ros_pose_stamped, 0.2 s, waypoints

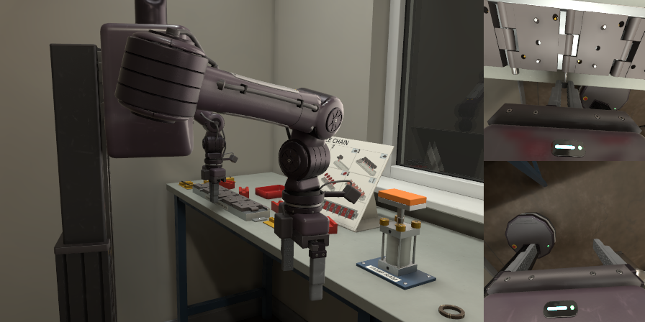R 283 -368 139, -1 0 -100, 7 -100 0, 110. L 271 558 39, 0 0 -100, 29 -96 0, 10. Base. Camera 31 -1068 471, 20 96 -17, 98 -21 0
right_pose: {position: {x: 0.2831, y: -0.3683, z: 0.1385}, orientation: {x: 0.999, y: 0.035, z: -0.004, w: 0.001}}
right_gripper: {position: 0.1100}
left_pose: {position: {x: 0.2711, y: 0.5584, z: 0.0394}, orientation: {x: -0.990, y: -0.144, z: -0.001, w: 0.001}}
left_gripper: {position: 0.0104}
base: {forward: 0.0000, left: 0.0000, turn_left: 0.000}

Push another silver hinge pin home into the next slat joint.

right_pose: {position: {x: 0.2829, y: -0.3683, z: 0.1386}, orientation: {x: 0.999, y: 0.035, z: -0.004, w: 0.000}}
left_pose: {position: {x: 0.2810, y: 0.5615, z: 0.0396}, orientation: {x: -0.989, y: -0.145, z: -0.001, w: -0.001}}
left_gripper: {position: 0.0004}
base: {forward: 0.0002, left: -0.0007, turn_left: 0.001}
